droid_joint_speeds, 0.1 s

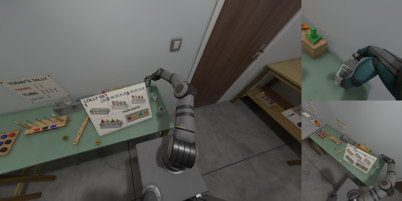R joints 31 69 42 58 -8 33 -21, 673 0 108, -7 34 -94, 98 19 0, 59, tips 13 3 104, 18 75 105, 3 75 105. Torso joints 593. Base. Camera 12 139 756, 58 -16 -80, -26 -97 0

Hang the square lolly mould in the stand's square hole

[-0.02, 0.15, -0.01, -0.06, 0.00, -0.07, -0.08, 0.26, 0.000, 0.000, 0.000, 0.000, 0.000, 0.000, 0.000, 0.000, 0.000, 0.000, 0.000, 0.000, 0.00]
